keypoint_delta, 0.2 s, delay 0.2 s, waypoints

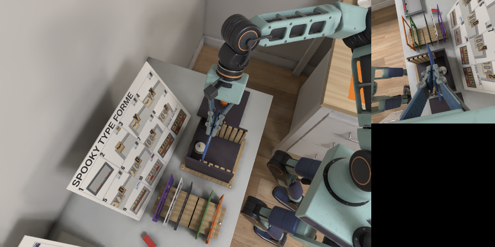R 69 673 281, -16 90 -41, -93 0 36, 2. Base. Camera 892, -1 91 40, 100 1 0

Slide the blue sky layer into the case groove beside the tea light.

R500565505499501504507501501 B499500500
